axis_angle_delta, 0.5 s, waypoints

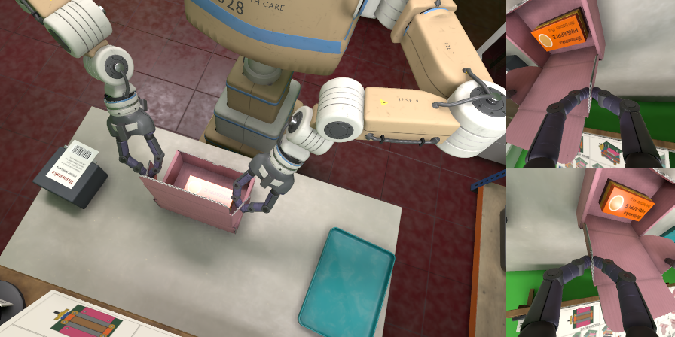R 501 -81 189, 45 36 -82, -37 91 20, 0, tips 0 -6 145, 0 7 146. L 483 138 189, 50 -29 -82, 22 95 -20, 0, tips 0 8 145, 0 -6 146. Base. Camera 650 189 854, -35 -9 -93, -39 92 6

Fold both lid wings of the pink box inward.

right position: -1.6 1.9 -0.5; rotation: 0.11 0.16 -0.98 26.7; thumb: 0.0 2.1 -1.2; index: 0.0 -2.9 -1.8
left position: -1.2 -1.9 -0.5; rotation: -0.13 0.14 0.98 27.0; thumb: 0.0 -1.9 -1.1; index: 0.0 2.9 -1.8
base: 0.0 0.0 0.0
